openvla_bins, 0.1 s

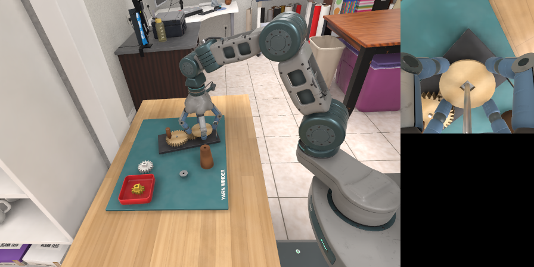R 5 -21 909, 10 77 63, 15 61 -78, 78, tips 0 -48 157, 48 0 157, 0 49 157, -48 0 157. Base. Camera 607, -10 -78 -62

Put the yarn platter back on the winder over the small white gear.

128 128 128 128 128 128 100 128 128 128 128 128 128 128 128 128 128 128 128 128 128 128
